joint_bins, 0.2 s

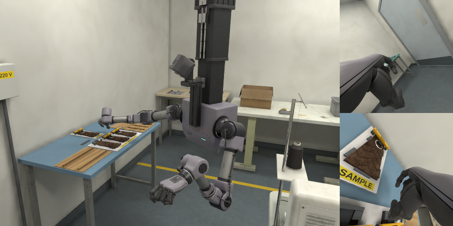R joints 13 69 51 17 -72 42, 267 -917 48, -41 -19 -89, 23 -97 10, 21, tips 16 22 108, 23 71 110, 5 44 75, -11 40 66, -27 38 60. L joints 18 11 131 8 -83 7, 551 304 134, 47 0 -88, -88 0 -47, 23, tips 15 -20 108, 23 -72 109, 5 -44 74, -11 -40 66, -27 -37 60. Torso joints 318. Base. Camera 1049 1042 773, -57 -77 -28, -81 59 1

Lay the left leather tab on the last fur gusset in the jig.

131 127 127 126 128 127 55 128 128 128 128 128 128 128 128 128 128 128 128 128 128 128 129 128 127 128 128 128 62 128 128 128 128 128 128 128 128 128 128 128 128 128 128 128 128 134 132 133
